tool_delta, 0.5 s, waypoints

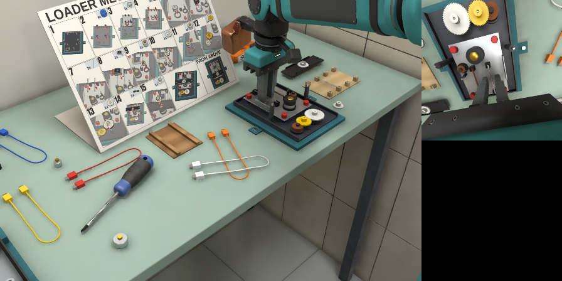R 125 567 924, 0 100 0, -74 0 -67, 15. Base. Camera 1460, 0 61 80, 100 0 0

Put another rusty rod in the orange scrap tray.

R500495482500500500498 B500500500
